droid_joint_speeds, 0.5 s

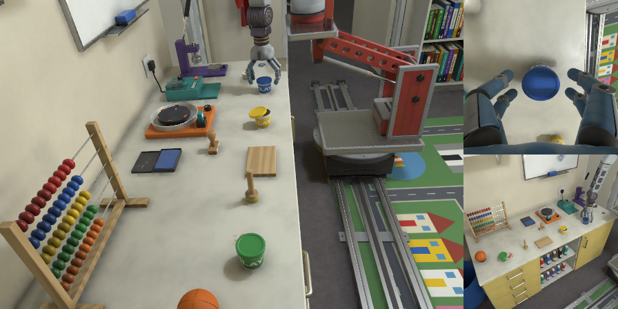R joints -61 42 127 0 11 -108, 481 371 56, 0 0 -100, -98 19 0, 87, tips 19 -51 146, 18 51 147, -18 51 147, -18 -51 147. Torso joints 421. Base. Camera 420 1680 633, 15 -80 -58, -99 -10 -12

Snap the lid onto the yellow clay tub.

[0.01, -0.25, -0.02, 0.11, 0.30, -0.12, 0.30, 0.000, 0.000, 0.000, 0.000, 0.000, 0.000, 0.000, 0.000, 0.000, 0.000, 0.000, 0.000, 0.000, 0.000, 0.000, 0.000]
